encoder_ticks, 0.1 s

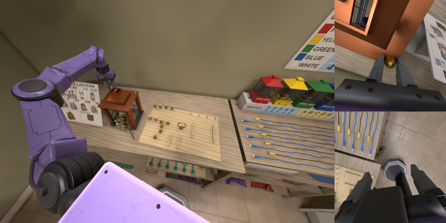R joints 167 17 -22 85 17 -91 48, 462 -479 400, 0 0 -100, -71 -71 0, 94. L joints 127 69 42 60 75 103 162, 495 627 227, 0 0 -100, -50 86 0, 30. Torso joints 842. Base. Head 26 50. Camera 119 34 693, 58 28 -77, 44 -90 0
3946,2239,1793,3012,2238,1011,2599,94,3493,2835,2526,2725,2902,3221,3896,30,842,0,0,2048,2345,2617

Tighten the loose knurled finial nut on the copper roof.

3946,2239,1793,3012,2238,1011,2599,94,3491,2835,2528,2724,2903,3220,3911,30,842,0,0,2048,2345,2617
